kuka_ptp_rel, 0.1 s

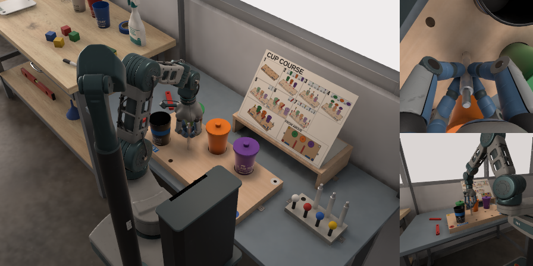R joints 14 61 12 119 0 49 15, 301 -361 93, 0 0 -100, -1 -100 0, 12, tips 0 -16 156, 16 0 156, 0 15 157, -16 0 157. Torso joints 593. Base. Camera -644 438 1226, 55 -49 -68, -67 -74 0

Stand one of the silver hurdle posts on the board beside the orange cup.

PTP_REL {A1 0.02, A2 -0.01, A3 0.26, A4 0.09, A5 -0.01, A6 -0.35, A7 -0.01}
GRIP(0.0)
